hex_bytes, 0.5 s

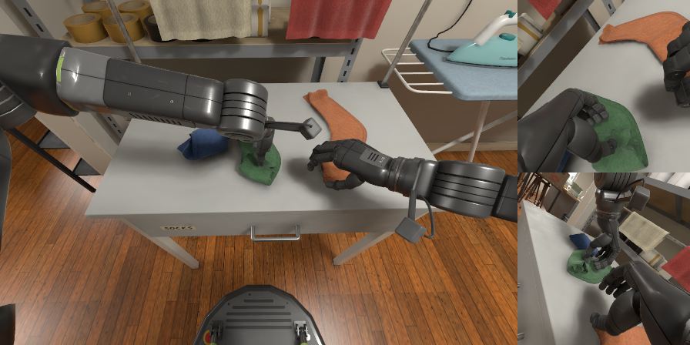R 141 376 254, -34 89 30, -67 -45 58, 40, tips 15 19 125, 21 74 125, 4 75 125, -13 75 122, -27 77 109. L 12 389 325, -1 100 -5, -22 -5 -97, 35, tips 15 -21 124, 21 -72 125, 4 -72 125, -12 -72 122, -28 -74 109. Base. Head 0 46. Camera 1250, 0 82 57, 100 0 0

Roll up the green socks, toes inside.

8008008008008008009438008008008008008008008008008008008008008008007F47D56ED919803800A24800800800800800800800800800800800800800800800800800800800800
